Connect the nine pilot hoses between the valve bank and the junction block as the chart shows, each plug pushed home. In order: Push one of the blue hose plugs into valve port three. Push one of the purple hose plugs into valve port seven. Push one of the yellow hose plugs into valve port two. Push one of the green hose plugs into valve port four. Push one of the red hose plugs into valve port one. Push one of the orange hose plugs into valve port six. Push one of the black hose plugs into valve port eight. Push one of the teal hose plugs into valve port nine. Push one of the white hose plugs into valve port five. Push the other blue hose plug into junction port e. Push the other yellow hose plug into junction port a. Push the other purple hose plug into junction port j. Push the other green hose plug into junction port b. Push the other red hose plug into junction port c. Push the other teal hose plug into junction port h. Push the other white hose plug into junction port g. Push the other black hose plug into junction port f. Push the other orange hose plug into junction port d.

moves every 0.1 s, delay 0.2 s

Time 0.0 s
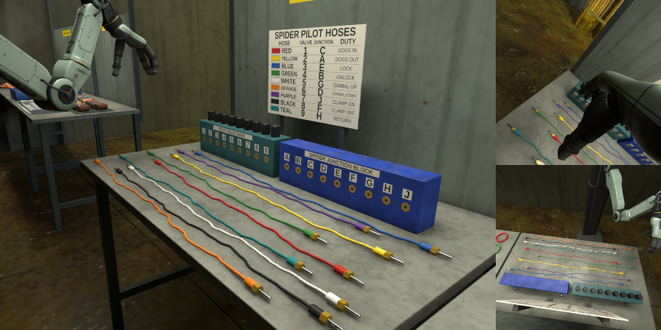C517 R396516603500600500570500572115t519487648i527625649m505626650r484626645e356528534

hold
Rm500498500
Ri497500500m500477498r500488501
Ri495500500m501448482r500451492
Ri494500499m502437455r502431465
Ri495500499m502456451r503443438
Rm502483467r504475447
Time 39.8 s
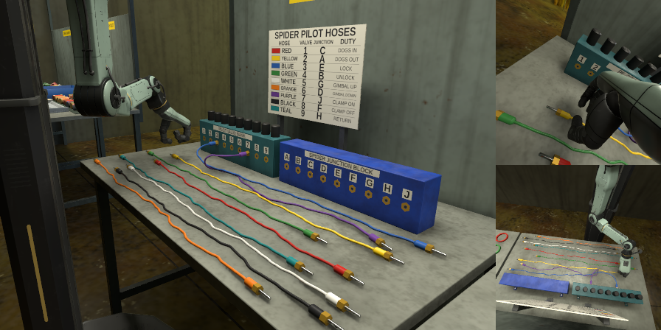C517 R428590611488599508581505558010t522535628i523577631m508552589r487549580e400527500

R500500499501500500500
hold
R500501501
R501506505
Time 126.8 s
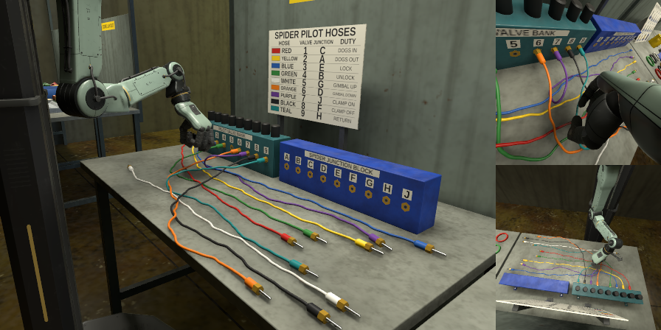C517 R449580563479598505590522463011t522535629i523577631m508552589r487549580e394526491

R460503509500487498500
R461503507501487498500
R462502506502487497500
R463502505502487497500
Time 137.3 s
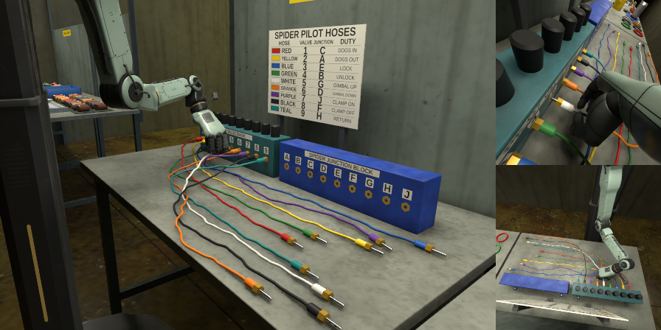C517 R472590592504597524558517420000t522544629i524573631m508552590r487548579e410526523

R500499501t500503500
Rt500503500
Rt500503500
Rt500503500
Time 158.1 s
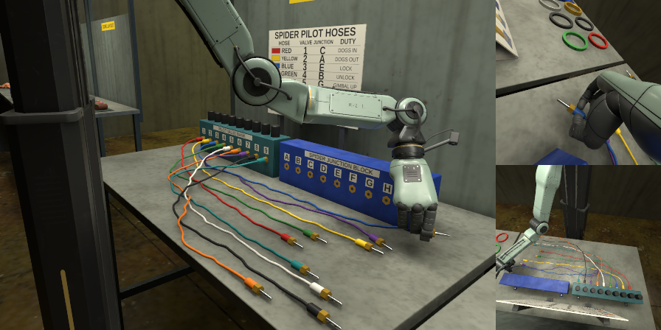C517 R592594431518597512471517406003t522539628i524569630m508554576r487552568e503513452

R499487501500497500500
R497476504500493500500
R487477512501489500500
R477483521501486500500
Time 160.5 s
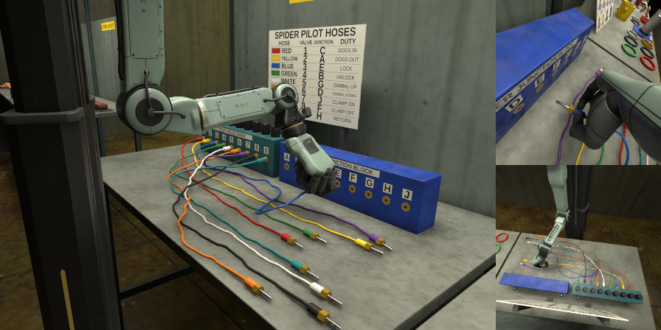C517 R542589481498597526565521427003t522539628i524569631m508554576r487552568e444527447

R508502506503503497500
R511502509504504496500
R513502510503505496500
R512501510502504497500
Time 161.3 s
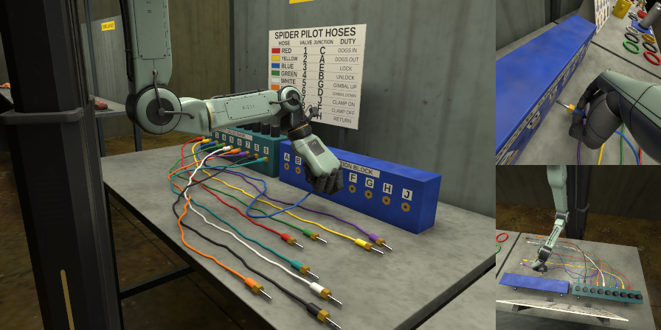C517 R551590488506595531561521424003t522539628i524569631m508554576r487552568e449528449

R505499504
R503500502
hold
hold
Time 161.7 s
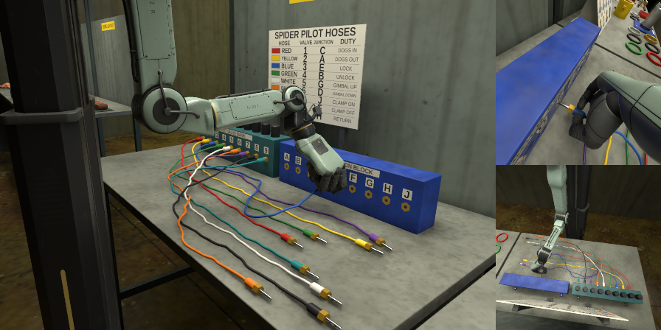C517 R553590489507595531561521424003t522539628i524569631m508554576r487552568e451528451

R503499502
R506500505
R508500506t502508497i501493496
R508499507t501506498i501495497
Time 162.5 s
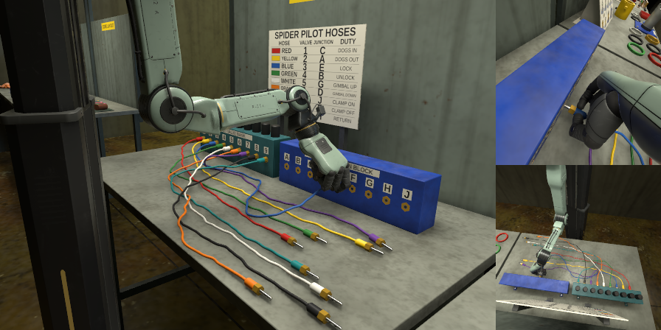C517 R555589491507595531561521423003t522539628i524570631m508554576r487552568e454528452

R487499491497502503500i500501500
R479500484496503505500t500503501i500499500m500499514r500497512
R484501488t499505501
R495502496499500502500
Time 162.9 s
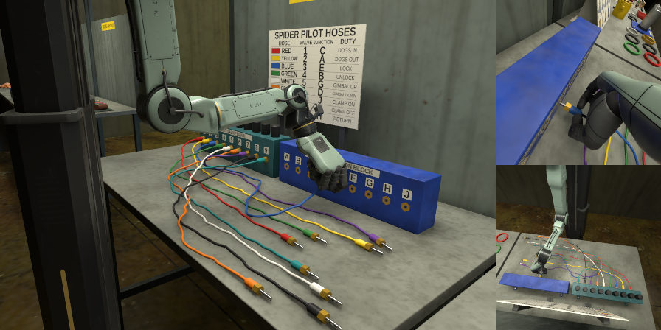C517 R550589488504596528558521421004t523538628i524571631m508553579r487550571e452528451

R500502500t500504500
Rt500504500
R500501501t500504500
R500500502t500504500
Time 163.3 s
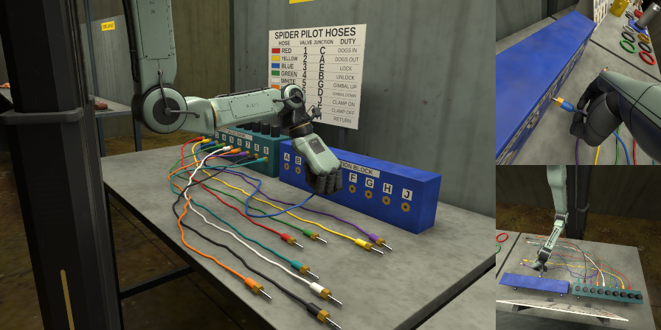C517 R548590487502596527558521421000t522544629i524570631m508553589r487549580e451528451

R500499501t500504500
Rt500504500
Rt500504500
Rt500505499
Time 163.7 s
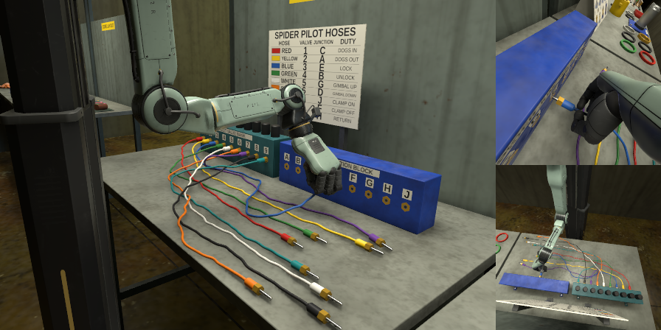C517 R548590487502596527558521421000t522549629i524571631m508553589r487549580e451528451

R500500500t501505499
R500500501t501506496i501493497m500500499r500500499
R501500502t503513492i503486493m500499496r500500496
R505500505t504518487i504480489
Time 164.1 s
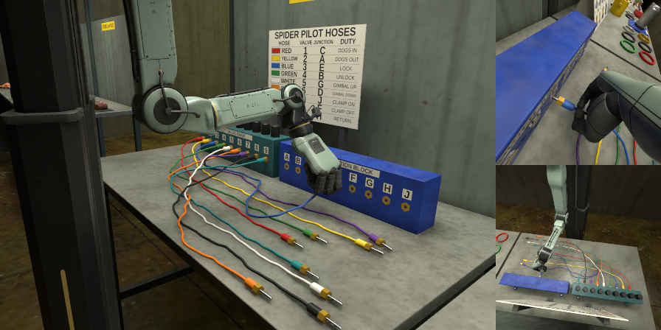C517 R548590487502596527558521421000t522551630i524571631m508553589r487549579e451528451

R509499508m500500496r500500496
R512499510t503519488m500500496r500500497
R515499511m500500496r500500497
R516499512t503519487m500500496r500501497
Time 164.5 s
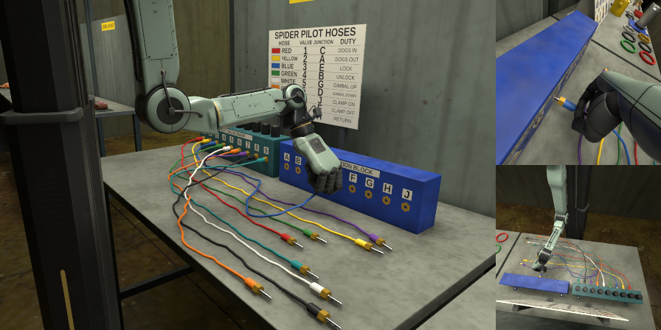C517 R550590489502596527557521421000t522551629i525568630m508552584r487549574e454528452

R515498512m500500496r500501497
R513498511m500500496r500501497
Rr500501497
Rm500501498
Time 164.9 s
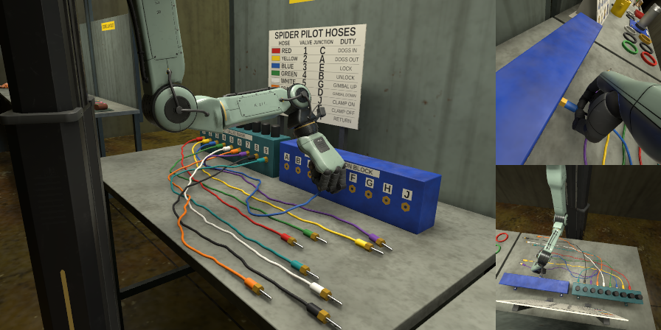C517 R552590490501596527557521421000t521552629i525568630m508552578r487550570e457527454

Rr500501498
R511498509t505518488m500501499r499501499
R506498505t504512492i503488493m500500502r500500502
R500499501t502497497i500499498m500500507r500499506
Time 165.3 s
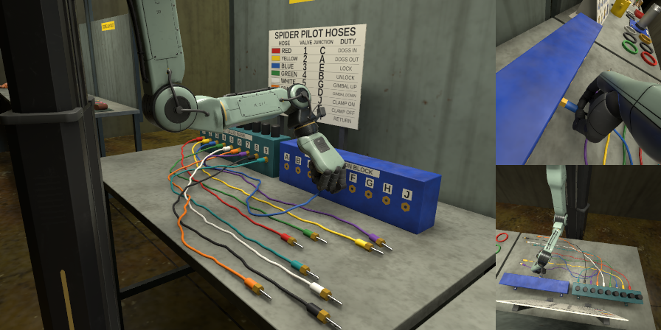C517 R552590490502596527557521421000t521552629i525568630m508553576r486551568e457527454

R500499501t501485501i498508500m500498510r500500508
R501499502t501484502i497510501m500499509r500497508
R500498500t501487501i498509501m499500506r500499506
R499496498t500495499i499503500r500499504
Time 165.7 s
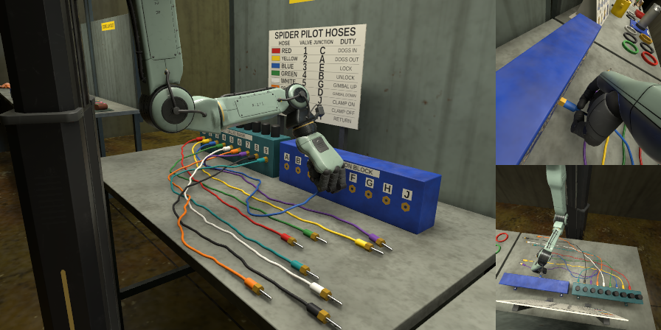C517 R552590490502596527558521421005t522539629i524575630m508552586r486550576e455527453

R498492498t500500499
R498488499i500499500
R497482497500503500500
R494477492500507500500
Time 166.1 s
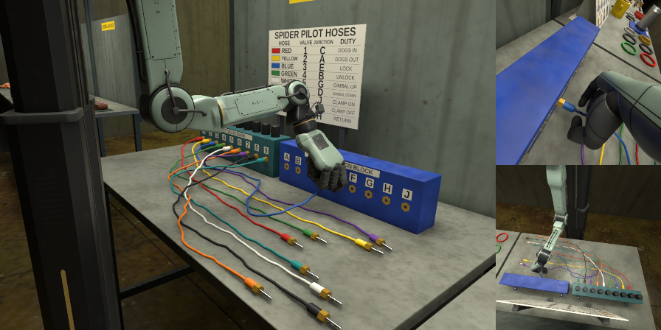C517 R551586490502596527558521421011t522535629i523578630m507552589r486549580e454528453

R495480485500512501500
R499487479500515502500
R502495475500517502500
R505500475500517501500
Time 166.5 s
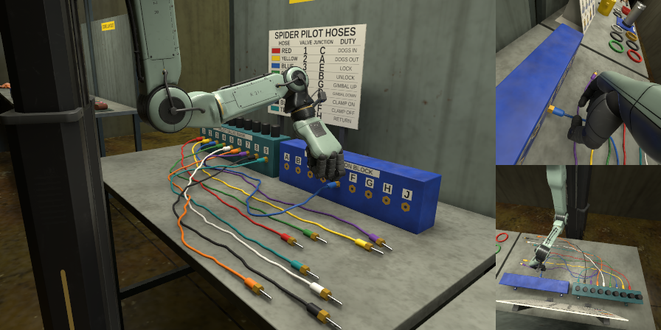C517 R549578484506596527544522413011t522535629i523578631m507552589r486549580e454528452

R506503476500517501500
R506503476500517501500
R506503475500517501500
R506503475499517501500
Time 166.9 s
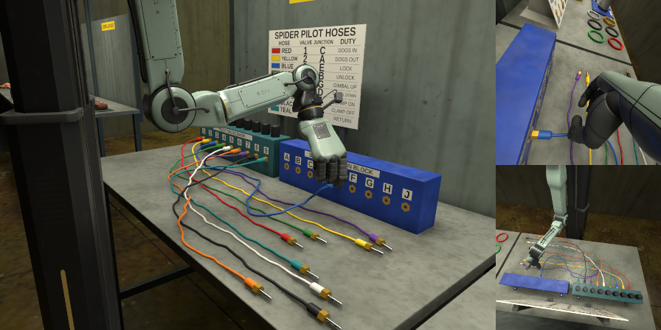C517 R552578473511596526519523405011t522535629i523578631m507552589r486549580e457527453

R506502476499517501500
R506503476499517501500
R505503476499517501500
R506502476498517501500
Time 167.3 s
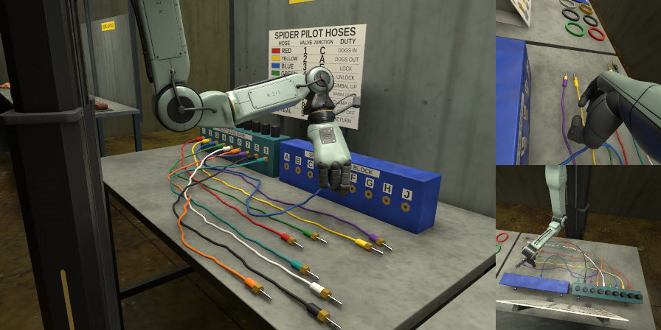C517 R555580460516596521490523403011t522535629i523578631m507552589r486549580e461527454

R506502476498517501500
R506503476498517501500
R506503476498517501500
R506503476498517500500
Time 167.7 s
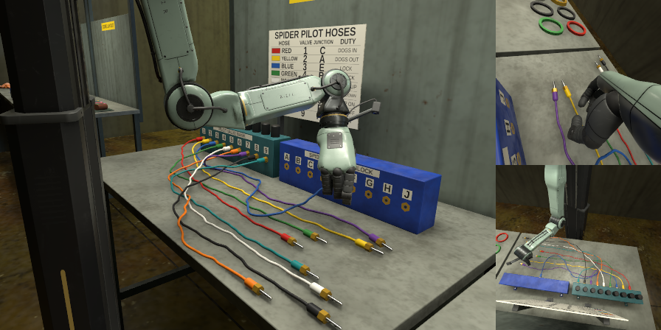C517 R557581450519597515468521408011t522535629i523578631m507552589r486549580e468526454

R505508479498517500500
R505514482498517501500
R503519488498514501500
R501521495498510500500
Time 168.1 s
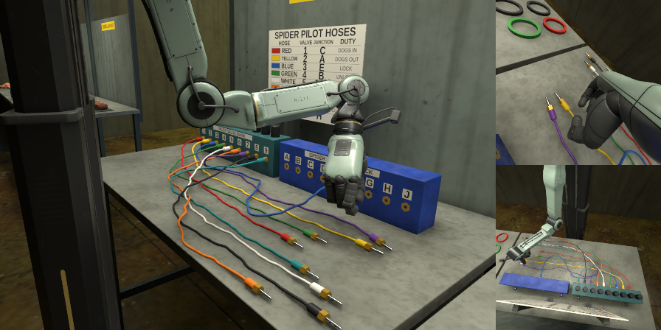C517 R559585440522597508445519419011t522535629i523578631m507552589r486549580e475525453

R499514499499505500500
hold
hold
hold
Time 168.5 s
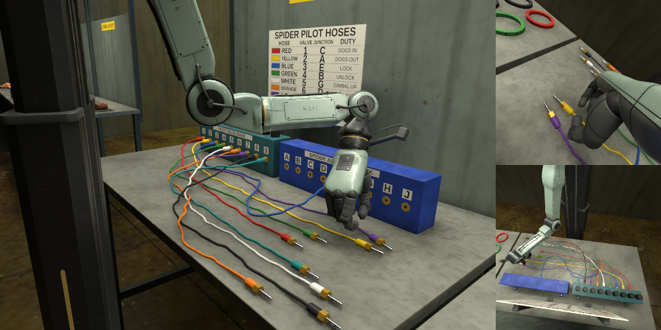C517 R559591439522597504437517424011t522535629i523578631m507552589r486549580e478524453

R502507495497495502500t500498500i500501500
R504515490494490504500
R503519490494489504500i500501500
R502521492494490504500
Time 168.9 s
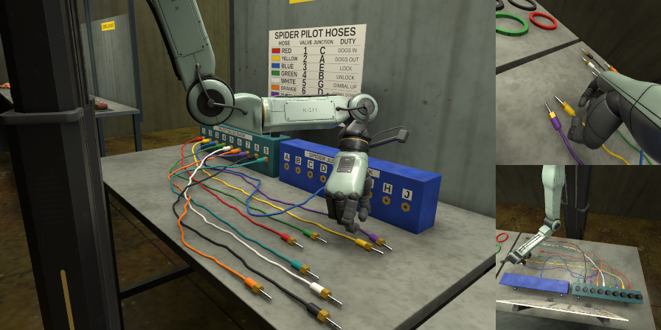C517 R560595436518598501445511417013t522534629i523579631m507552589r486549580e479523454

R501519495496494502500
R500515498t500502500i500498500
R500509500500500500500t500505500i501495500
hold
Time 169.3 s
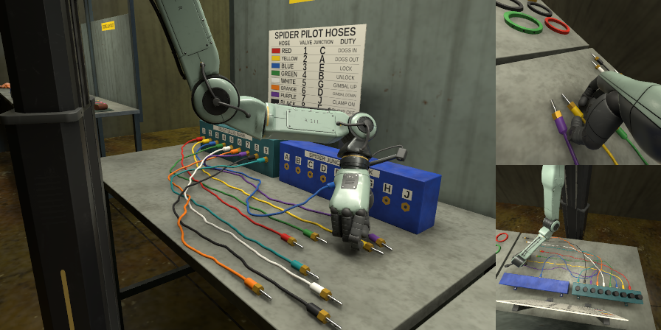C517 R560602434515599498451505413012t522534629i523579631m507552589r486549580e481523454

Ri501495500
Rt500498499i500498499
R499500500500501500500t500502498i500496497m501500498r500500497
Rt501506497i501493496m501500496r500500496
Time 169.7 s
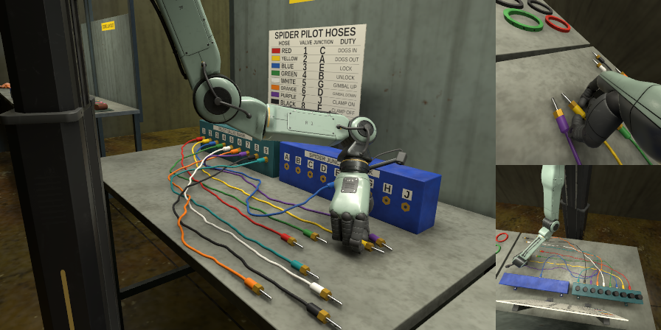C517 R561603434515599498451505413007t522537629i524574631m507552589r486549580e481523454

Rt501508497i501493497
Rt501508497i501494498m500500496r500500497
Rt500506498i500496499m500500496r500500497
Rt501507498i501495499m500500496r500500497
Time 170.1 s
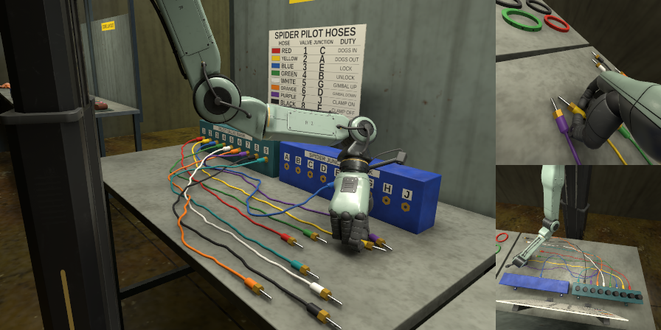C517 R560603434515599498450505414003t523539627i524571628m508552584r486549575e481523454

Rt501508498i501494499m500500496r500501497
Rt501509497i501493498m500500496r500501497
R500501500
R500500500t501510496i501492498m500501497r500501497
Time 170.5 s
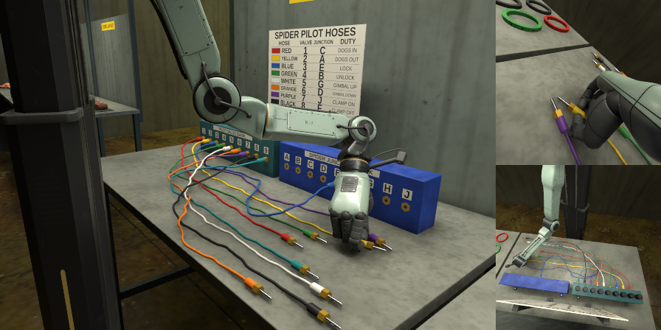C517 R560603434515599498450505414003t523540628i524570629m508552579r486550572e481523454

R500498500
R500494500
R500489500m500501499r500501498
R500482500
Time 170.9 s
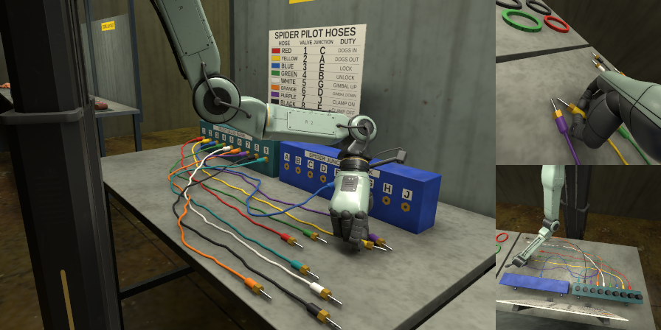C517 R560601434515599498450505414002t522540629i524570631m508553576r486551569e481523454

R500479500500499500500
R500485500
hold
hold
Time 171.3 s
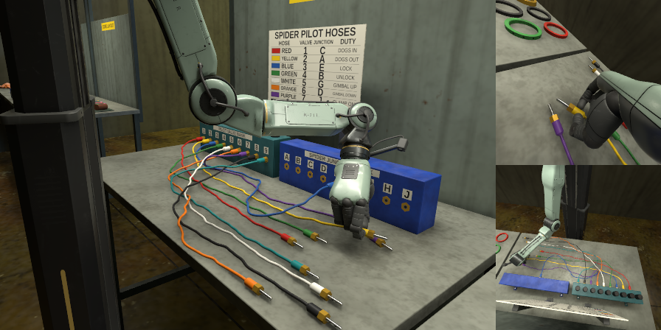C517 R560594434515599498451506413003t522540629i524570631m508554576r486551567e479523454

hold
R500487502500497500500
R497475506501493500500
R489476520501489500500
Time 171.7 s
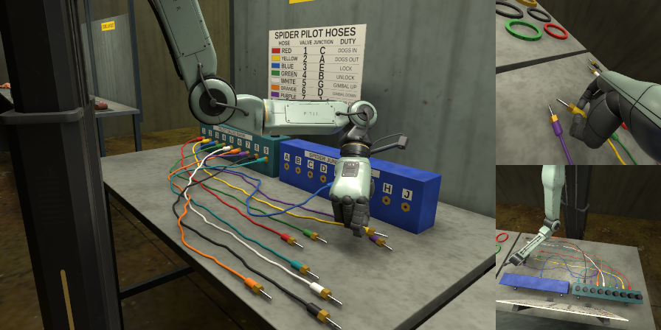C517 R560592435515599498452505412003t522540629i524570631m508554576r486551567e478524454

R480483534502485499500
R474490541502484499500
R472495543502484499500
R472498543502484500500
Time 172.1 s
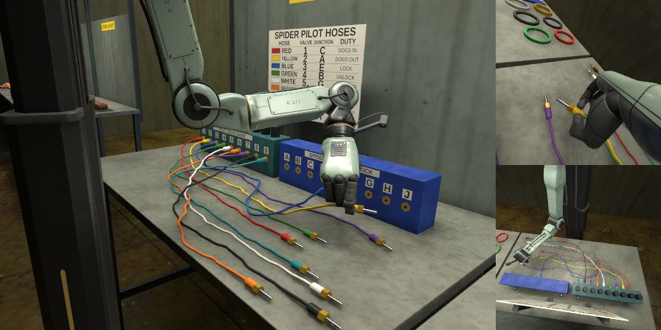C517 R553583447516599503471508405003t522540629i524570631m508554576r486551567e466526454

R472499543503484500500
R472499543503484500500
R471498543503484500500
R472498544503484501500
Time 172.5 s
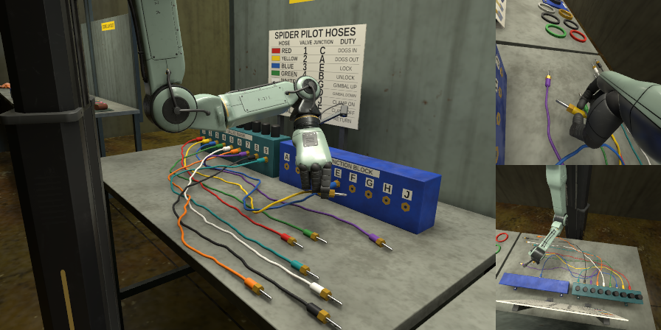C517 R541582467516598509494510401003t522541629i524570631m508554576r486551567e454528452

R472499544503483501500
R472499544504483501500
R472499543504484501500
R472498543503484501500
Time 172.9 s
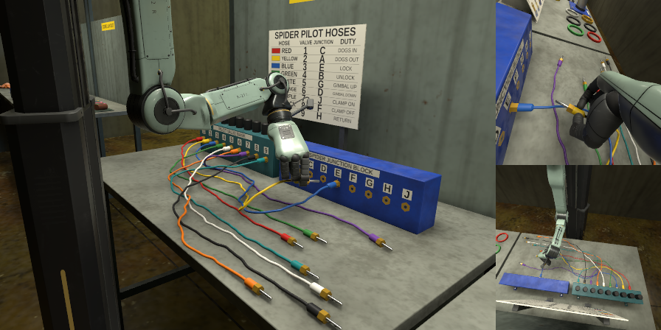C517 R529582486512598516519513403002t522541629i524570631m508554576r486551567e449528449

R472498543503484501500
R473499544503483502500
R474500544503483502500
R477505543503483502500
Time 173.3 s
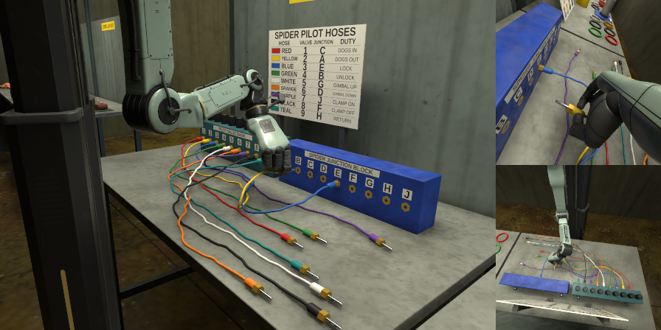C517 R517581505507597521542516411002t522541629i524570631m508554576r486551567e449528448

R482512539503483502500
R492519527503487501500
R501521515503491501500
R503513506502495501500
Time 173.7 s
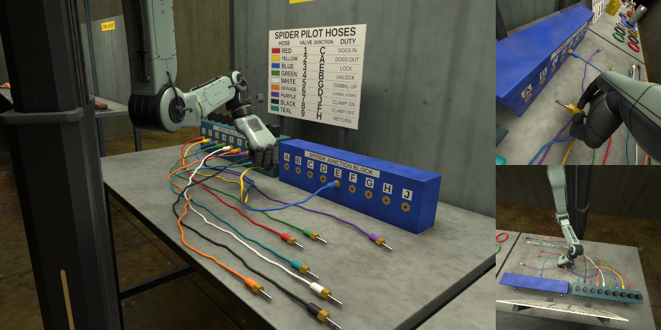C517 R510587522500597525562519424002t522541629i524570631m508554576r486551567e451528451

hold
R500500500
hold
R500500501t503509496i501492496
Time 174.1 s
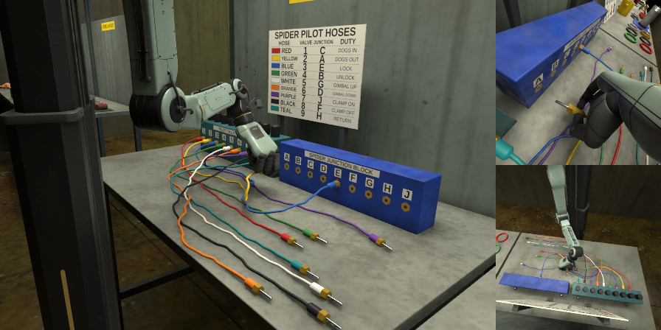C517 R511589523499597526564521426002t522541629i524570631m508554576r486551567e451528451

R504501504502502498500
R509502507503503497500
R512503509503504496500
R513502511504504496500
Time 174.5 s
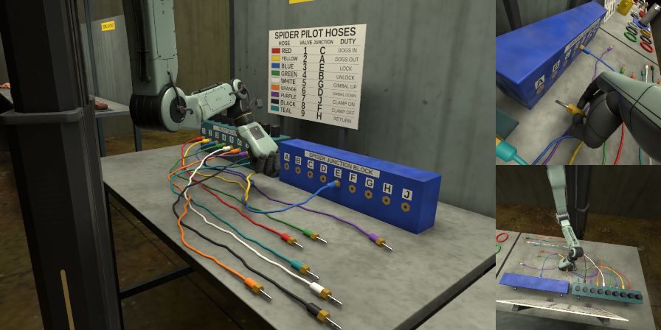C517 R514589525503596529562521425002t522541629i524570631m508554576r486551567e451528452

R512501510503503497500
R510500507
R508500506
R507500505
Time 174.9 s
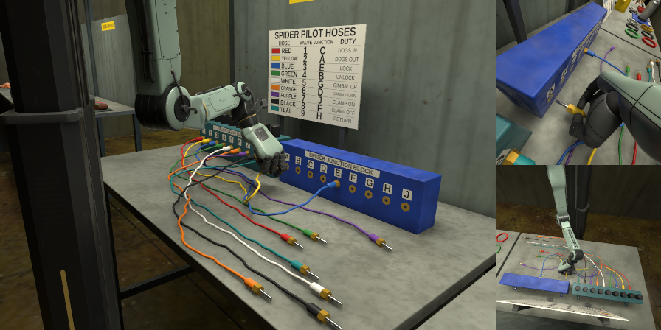C517 R519590529507595532560521423002t523541629i524570631m508554576r486551567e453527456

R507500505
R506499504
hold
R500500500
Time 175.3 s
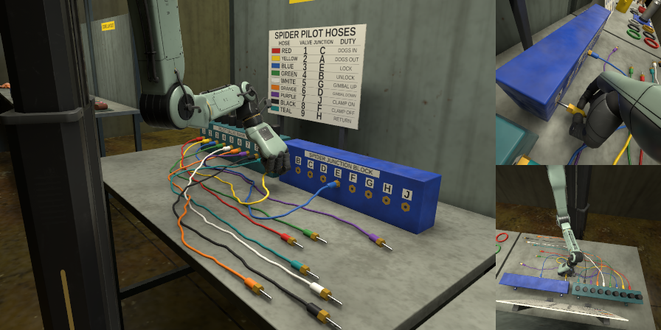C517 R522590531507595532561521423002t522541629i524570631m508554576r486551567e455527459

hold
hold
R503500502t502507496i501493496
R506500505
R508500506i501494496
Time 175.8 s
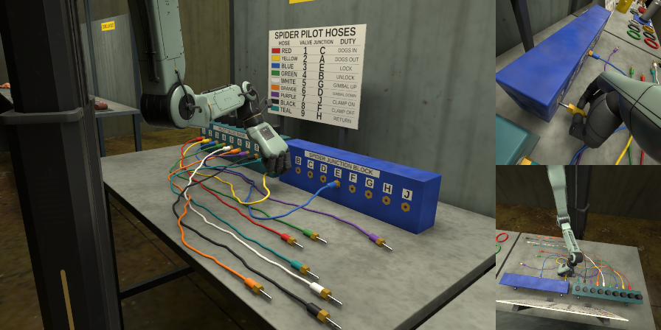C517 R522590531507595532561521423002t522541628i524570631m508554576r486551567e455527459

R509499507t502505498i501495498
R505499505t500502499i500498499
R501500502t500500501i500500501
R499499500t500499500i500501500
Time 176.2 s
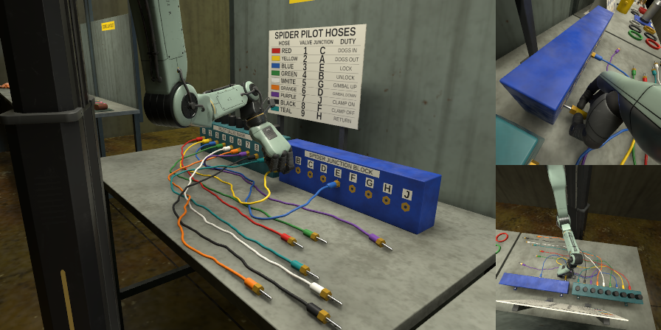C517 R524590533507595531560521423003t522540628i524571631m508554576r486551567e456527461

R497498498
R488499491497501503500t500498500i500501500
R480500485495502506500t500502500i500499499m499498514r500497513
R485501490t500505501
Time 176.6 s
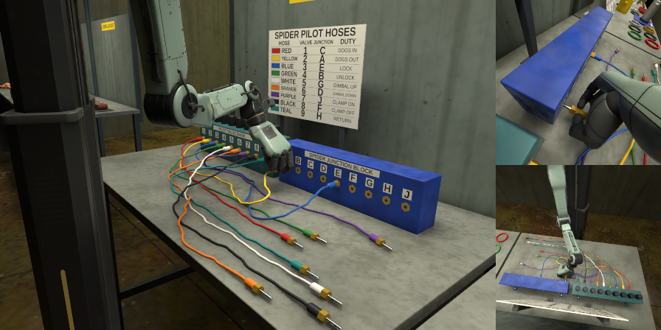C517 R520589530505596529559521422005t522539628i524572631m508554576r486551568e456527460

R495502497499500502500
R500502501t500504500m500501503
Rt500504500
Rt500504500
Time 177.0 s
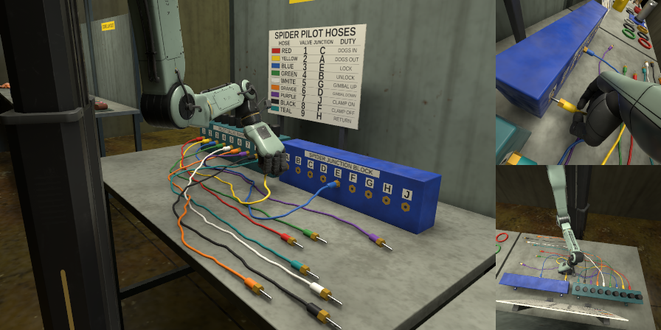C517 R518590529502596527558521421000t522544629i524571630m508552589r486548580e455527459

R500499501t500504500
Rt500504499
R500500500t500504499
Rt500504499
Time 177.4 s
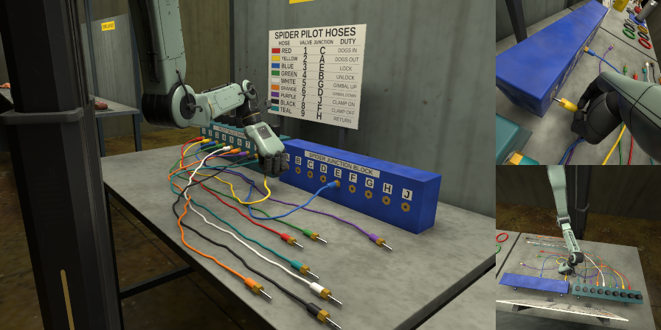C517 R518590529502596527558521421000t522549629i524571630m508553590r486548580e455527459

Rt500504500
R500500500t500504499
R500500501t501503498i501497499
R501500503t502510493i502490495m500500497r500500497
R505500505t503516489i503484491m500499496r500500496
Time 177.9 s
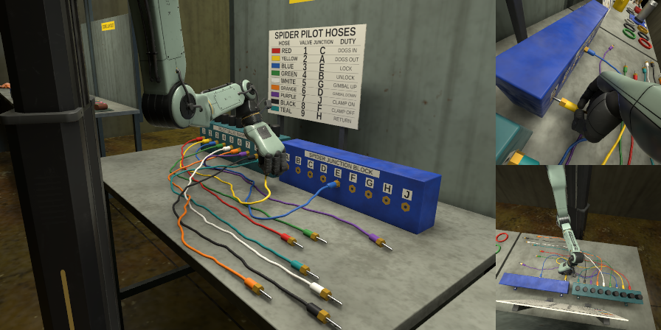C517 R518590529502596527558521421000t522551629i524572631m508553590r486548580e455527460

R509499508t503518488i503483491m500500496
R512499510m500500496r500500497
R512499510m500500496r500500497
R515498513m500500496r500500497
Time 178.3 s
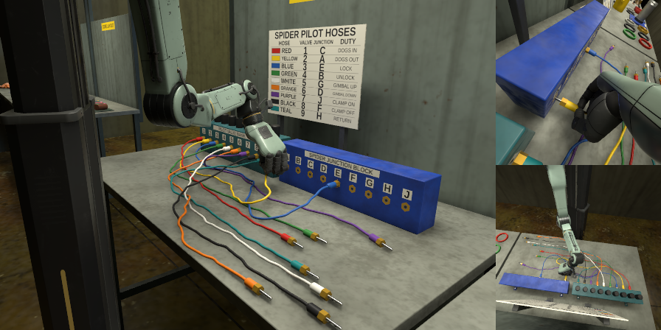C517 R519590531502596527558521421000t523552629i526569629m508552585r486548576e457527462

R515499513m500500496r500501497
R512499510m500500496r500501497
Rm500500497r500501497
Rm500501497r500501497
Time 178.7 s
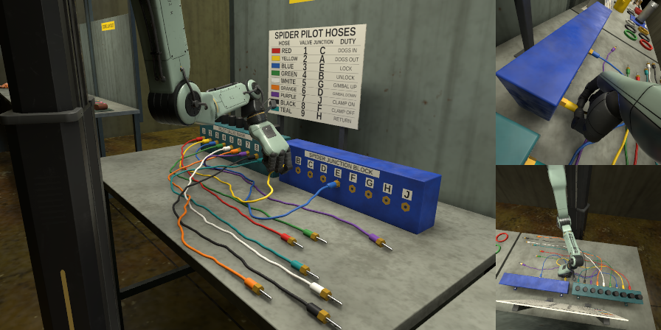C517 R521590532502596526557521421000t524552628i526569629m508552579r486549571e458526465

hold
R510498510r500501498
R505499506t501509493i501489495m500500502r500500502
R500499501t499495498i499499499m500499508r500499506
